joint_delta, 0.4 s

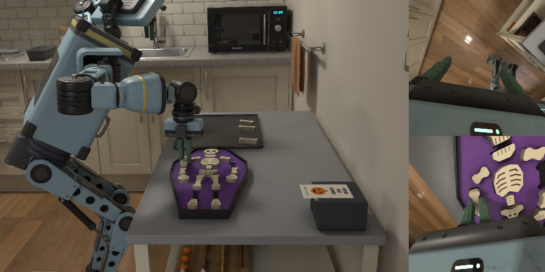R joints 118 116 -90 127 -91 86 -50, 264 -539 48, 0 -1 -100, 87 -50 0, 11. L joints 37 120 20 105 126 -102 24, 376 441 321, 0 0 -100, 0 -100 0, 110. Torso joints 319. Base. Camera -89 -1840 555, 29 91 -31, 95 -31 -3

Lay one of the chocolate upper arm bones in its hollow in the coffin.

R491499480496491473493497 B500500500
